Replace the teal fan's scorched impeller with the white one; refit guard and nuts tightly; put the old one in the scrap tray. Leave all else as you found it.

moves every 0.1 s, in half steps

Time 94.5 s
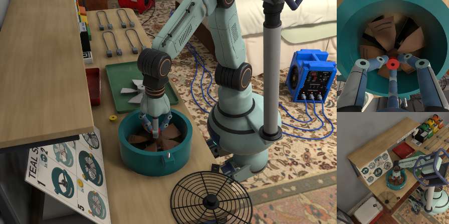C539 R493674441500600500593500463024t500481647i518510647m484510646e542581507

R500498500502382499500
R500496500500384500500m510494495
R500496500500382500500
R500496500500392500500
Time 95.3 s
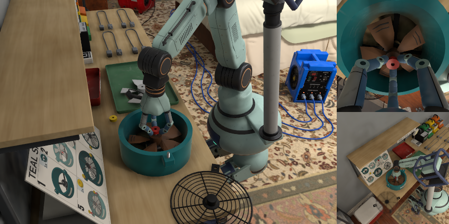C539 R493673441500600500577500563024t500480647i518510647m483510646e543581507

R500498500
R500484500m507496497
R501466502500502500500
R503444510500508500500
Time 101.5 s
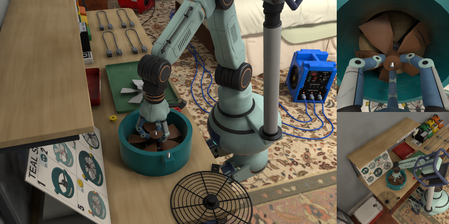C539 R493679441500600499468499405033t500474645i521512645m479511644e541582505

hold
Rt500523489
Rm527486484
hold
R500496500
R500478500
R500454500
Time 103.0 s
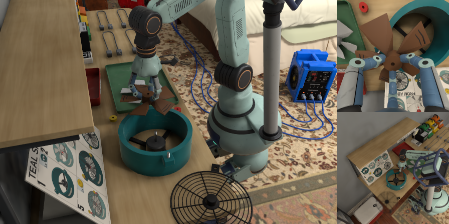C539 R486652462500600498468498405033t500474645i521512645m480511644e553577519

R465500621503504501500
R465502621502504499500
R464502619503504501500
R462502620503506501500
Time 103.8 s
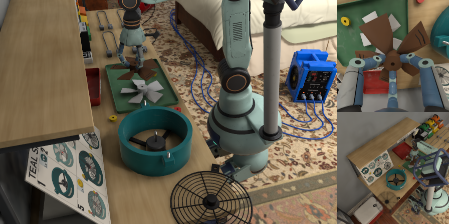C539 R470652517499600498461498408033t500474645i521512645m480511644e556577517

R465502621504504500500
R465502621502506499500
R464502619502506499500
R462502620503504501500i472481481m527487484
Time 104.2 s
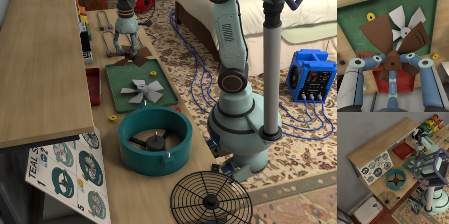C539 R463652539500600498458498409033t500474645i521512645m480511644e545579519

R463502622503504501500
R464506619503504501500
R466526611
R471552596
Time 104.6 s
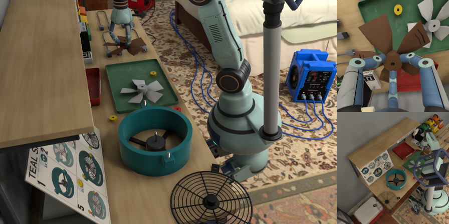C539 R454654567500600499456499410033t500474645i522512645m480512644e531584528

R483586557506500503500
R492610521512500505500
R499606503515500505500
R500592500515500505500
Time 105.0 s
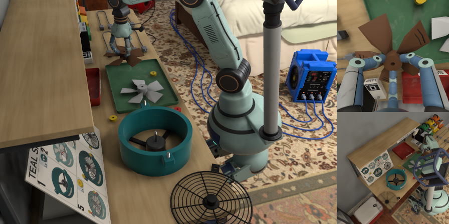C539 R452674575498600505455504411033t500474645i522512645m480512644e526587531

R499570498
R501546497t500518493i477486487m520489490
R502522499t500506498i492495497m507496497
R500508500t500499500i501500500m499500500
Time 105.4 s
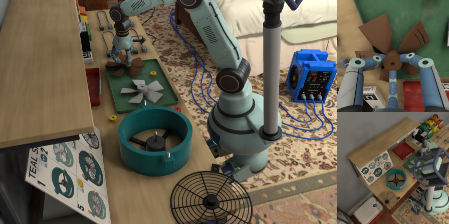C539 R452685575496600509455506411034t500474646i522512645m480512645e525588531

Rt500497500i503501500m498502500
R500500500t500495500i504502500m496503500
Rt500491500i507505500m491505501
Rt500493500i507505500
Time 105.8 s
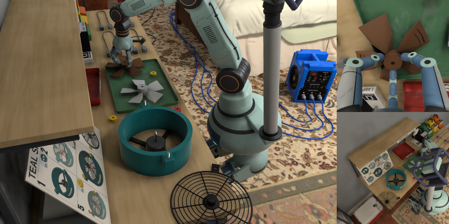C539 R452685575496600509455506411045t500468646i527514646m475515645e525588531

Rt500496501i505504501
Rm497502501
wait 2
Rm499500500
hold
R500496500
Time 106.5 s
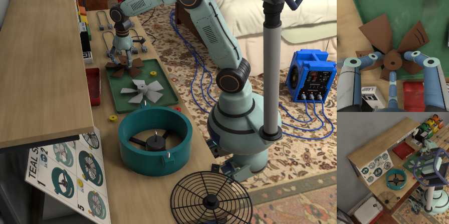C539 R452685575496600509455506411057t500464647i532518647m469518646e525588531

R500470500
R503446494
R518442464499500498500
R535454430496500498500
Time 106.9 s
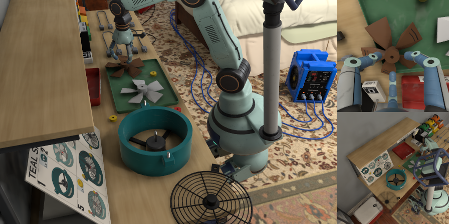C539 R453676572496600509455506411057t500464647i532518647m468518646e529586528

R547472407494500497500
R552490395492500495500
R553500390492500495500
R553500390491500496500
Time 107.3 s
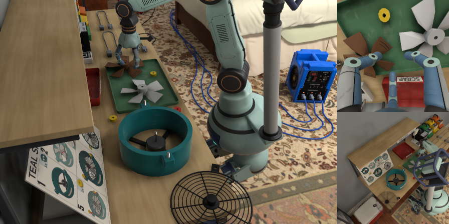C539 R464673550498600505455503411057t500464647i532518647m468518646e542580520

R553502394
R548506404494500497500
R537512425
R527516447
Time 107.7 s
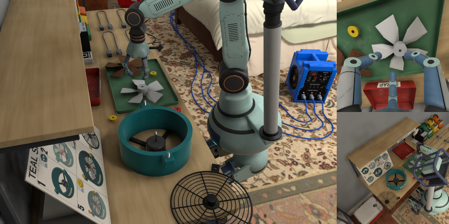C539 R474674530500600501455501411057t500464647i532518647m468518646e554577517

R514512473
R504504491
hold
R500500500
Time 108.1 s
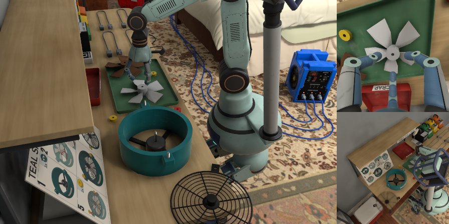C539 R476675526500600500455500411057t500464647i532518647m468518646e555577517

R500504500
R500518500500494500500
R498532501500488500500t500504500i496498500m504498500
R500544500500484500500t500507498i491495498m508495498
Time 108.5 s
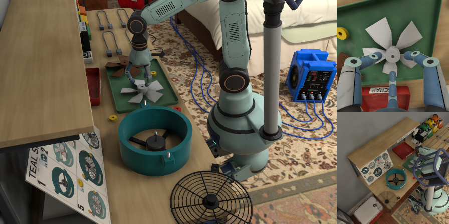C539 R476680526500600500460500408053t500466647i530518647m470517646e553577517

R499546498498486501500t500503500i496498500m503498500
R499538498498492501500t500509498i489494497m510494497
R497526499t500503501i498499501m502499501
R500514500t500503501i497498501m502499501
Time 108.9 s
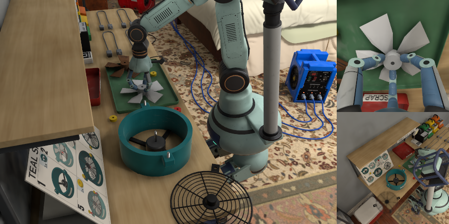C539 R476687526500600500465500406039t500472646i523514646m477513645e549578517

Rt500502500i497498500m502499500
Rt500513495i484490492m516491493
Rt500522489i473484483m527485484
Rt500524488i471483481m529484482
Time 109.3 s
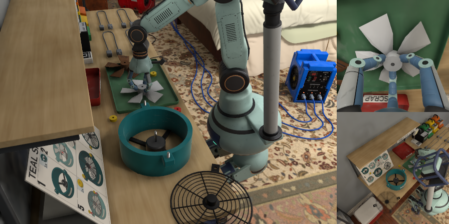C539 R476688526500600500465500406034t500475645i521512645m479512645e549578517

Rt500518492i477487487m522488488
Rt500516493i478487488m520489490
Rt500519491i475486485m523487487
Rt500521490i473484483m526486485
Rt500522489i471483481m528485483
R500496500
R500478500
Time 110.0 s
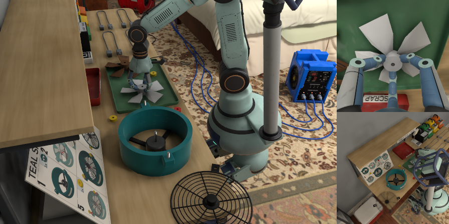C539 R476687526500600500465500406033t500475645i521513645m479512645e549578517

R500454500
R500430500500498500500
R500408496
R503396482502496499500
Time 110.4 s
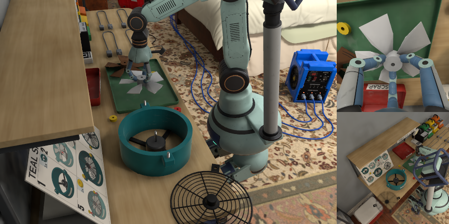C539 R476673526500600500466499406033t500475645i521513645m479512645e556577517

R508398463502492499500
R512418435500492500500
R517442406499492498500
R521470390499490498500
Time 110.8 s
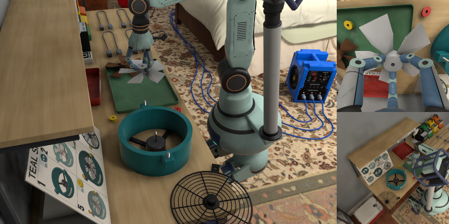C539 R479655512500600501472501404033t500475645i521513645m479512645e564576518

R522490385499490498500
R523500382498490501500
R522502380498488501500
R523502382497490499500
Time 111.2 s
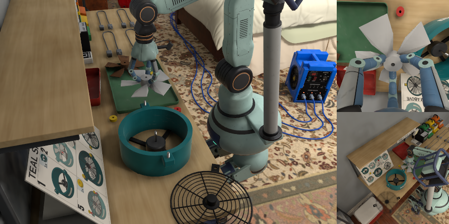C539 R484654487499600501479501402033t500475645i521513645m479512645e562576522

R524502379497490499500
R524502379497490499500
R524502379497490499500
R522502380497492499500
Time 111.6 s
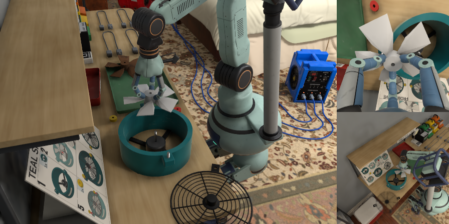C539 R489654462500600501486501401033t500475645i521513645m479512645e553577519

R523506382497494499500
R518528408497496499500
R513548436i472482481m528486483
R507552468
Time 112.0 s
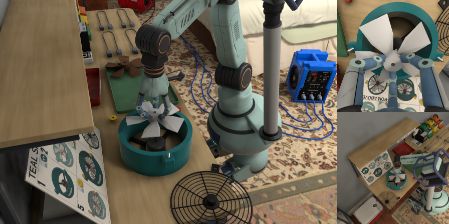C539 R493659442500600501490501401033t500475645i521513645m479512645e545580510

R503546489
R499526498
R500508500
hold
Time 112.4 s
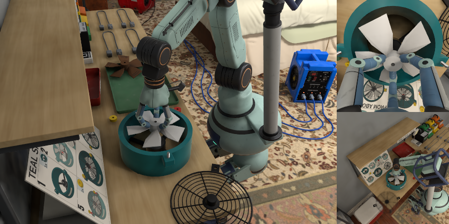C539 R493665441500600500489500401033t500475645i522512645m479512645e544581508

hold
hold
R500506500
R498510501501500497500
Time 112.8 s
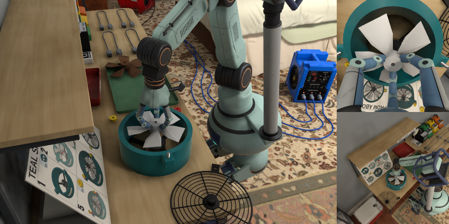C539 R493666441500600500490500401033t500475645i522512645m479512645e544581508

R498510501
R500510500
R500510500
R500510500
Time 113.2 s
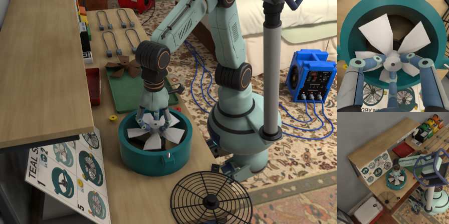C539 R493668441501600500489500401033t500475645i522512645m479512645e543581507

R500510500
R500510500
R500510500
R500510500
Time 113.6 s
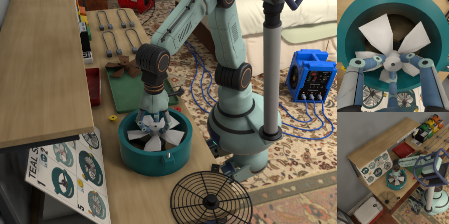C539 R493670441501600500489500401033t500475645i522512645m479512645e542581507

R500510500
R500510500
R500512500
R500512500
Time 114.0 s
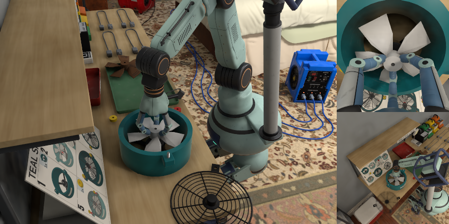C539 R493673441501600500489501401033t500475645i522512645m479512645e542582506

R500510500
R500508500
R500510500
R500510500
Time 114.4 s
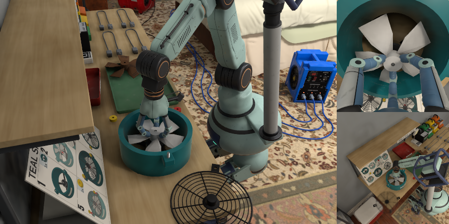C539 R493675441501600500489501401033t500475645i522512645m479512645e541582506

R500510500
R500510500
R500510500
R500510500
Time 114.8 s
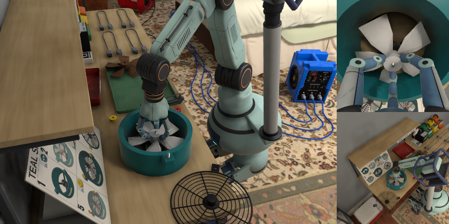C539 R493678441501600500489500401033t500475645i522512645m479512645e541582505

R500510500
R500510500
R500508500
hold
hold
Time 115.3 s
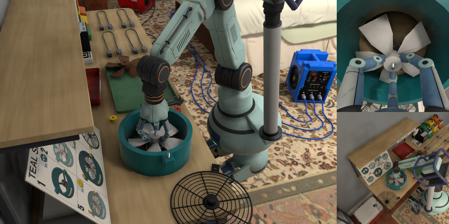C539 R493679441501600500489500401033t500475645i522512645m479512645e541582505

R500500500
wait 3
Rt500513494i481489490m518491491
Rt500502499i496498499m503498499
Rt500498500i501501500m499501500
Rt500497500i503502500m497502500
Rt500493500i507504500m493504500
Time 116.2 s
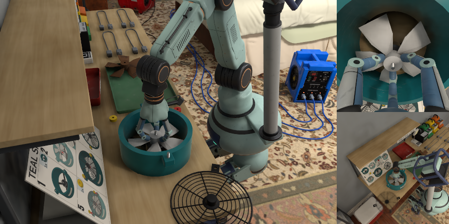C539 R493679441501600500489500401039t500472645i524514646m477513645e541582505

Rt500491501i509505501m491505501
Rt500493501i507504501
hold
R500490500i501501500m496503501
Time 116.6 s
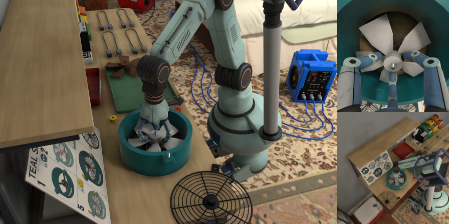C539 R493679441501600500489500401056t500464646i532518646m469517646e541582505

R501466502500498500500m497503501
R505438509500492500500t500504500i496498500m503499501
R511416526500478500500
R519414552500462500500t500504500
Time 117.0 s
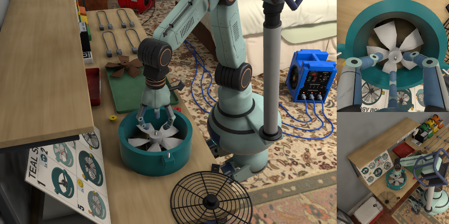C539 R494665445501600500501500400051t500467646i529517646m470517647e545580510

R531432579500450500500t500501500i499499500
R539460600502442499500t500508498i489494496m511493496
R542482610502436499500t500502500i497498499m504498499
R544496613502434499500t500510497i487493495m513492495
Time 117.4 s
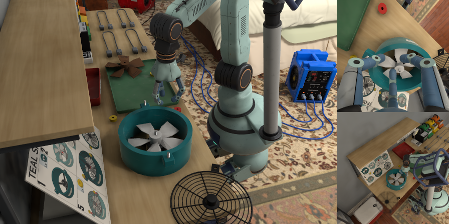C539 R503657466500600499544499410038t500472645i522513644m477513645e559576526

R544502613502434499500t500497501i504502502m496502502
R544514609502436499500
R541538601502440499500m493504503
R532564581502448499500t500498501
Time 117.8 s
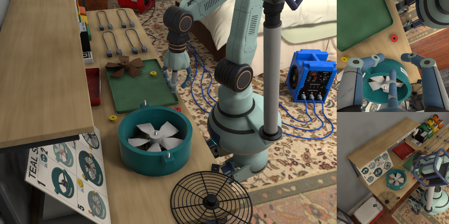C539 R512663489500600499580499440044t500470646i525515646m474515647e579577537

R518586550503460501500
R509590523503474501500
R505578509502486499500
R501552502
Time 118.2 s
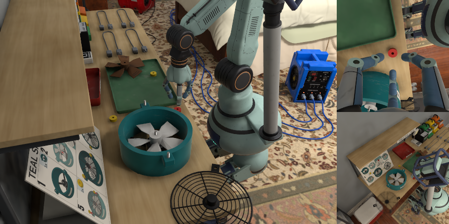C539 R513680494501600500589499454044t500470646i526515646m474515647e580577534

R500526500
hold
hold
R500516500
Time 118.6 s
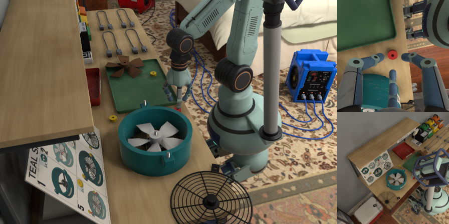C539 R513682494500600500589500454044t500470646i526515646m474515647e578576533

R500532500t500505500i496498500m504498500
R500540500
R499538498t500501500i499500500m501499500
R500532500t500504499i495497499m506497498
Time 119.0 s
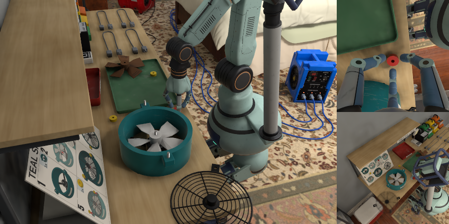C539 R513691494501600500589500454038t500473647i523514646m477513647e573576530

R500524500t500505500i497498500m504497500
R502514499t500504500m504498500
Rt500504501i497498501m503498501
R500500500t500501500i499499500m501500500
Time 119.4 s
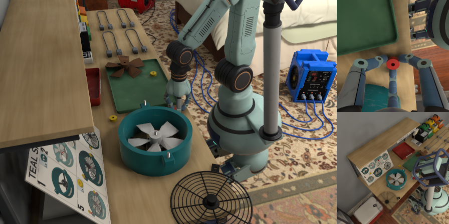C539 R513693493500600500589500454028t500478647i520511647m481511647e571576529

Rt500505499i494497498m506497498
Rt500508496i490494495m510494495
Rt500507497i492495496m508495496
Rt500504498i494497498m506497498
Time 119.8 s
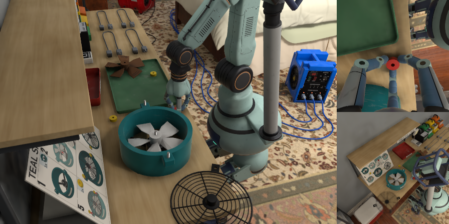C539 R513693494500600500589500454024t500480646i518510646m483510646e571576529

Ri495497498
hold
hold
R500476500
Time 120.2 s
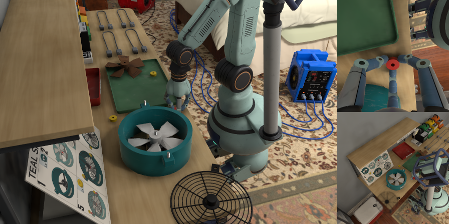C539 R513693494500600500589500454025t500480646i518510646m483510646e571576529

R500448500500498500500
R500424500500488500500
R499408498500476500500t500505498i493496497m506496497
R496398489500464500500t500506498i492496497m507495496
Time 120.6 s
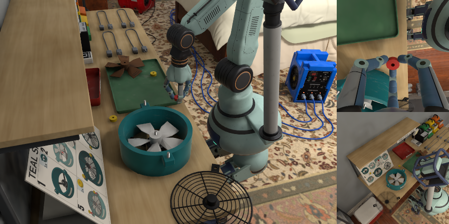C539 R513678493500600500592500462025t500480646i518510646m483510646e580577534

R489394474502454499500t500507498m508495496
R477410446502446499500i492495496
R466434420499442498500
R461462402499438498500
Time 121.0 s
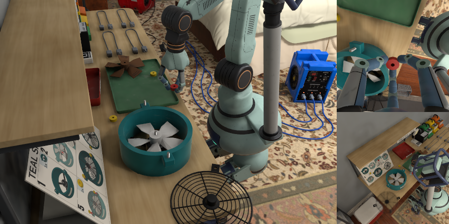C539 R508657480500600500600500505024t500480646i518510646m483510646e575577537

R457484393499438498500
R457498388500440500500
R457502388500442500500
R458504386499446498500
